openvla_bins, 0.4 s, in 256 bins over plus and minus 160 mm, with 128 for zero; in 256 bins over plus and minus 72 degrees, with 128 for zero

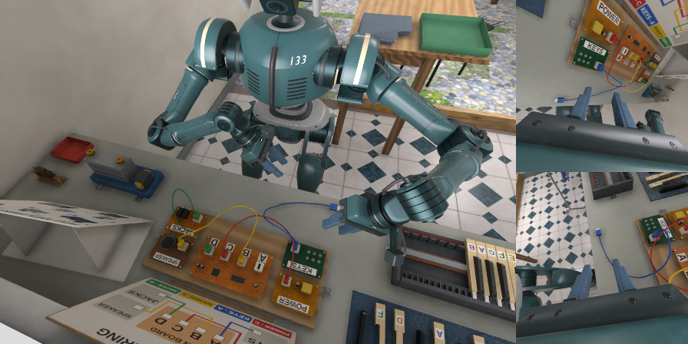R 64 -15 783, 67 61 43, -33 76 -56, 38. L 177 125 621, -46 38 80, -88 -35 -33, 38. Base. Camera 770, -5 -61 -79

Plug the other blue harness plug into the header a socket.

199 168 146 121 143 116 88 134 125 125 95 158 187 88 128 128 128
